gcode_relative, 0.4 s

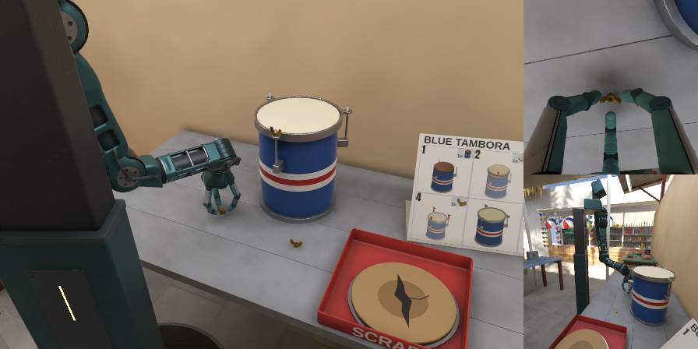R 328 -220 30, 0 1 -100, -90 -44 -1, 34, tips 0 -25 152, 22 13 153, -22 13 152. Base. Camera -701 -432 831, 83 6 -55, 5 -100 -4

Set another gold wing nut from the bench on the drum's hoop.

G91 G1 X0.4 Y0.7 Z-13.2 A-0.1 B0.1 C0.1 S34.0
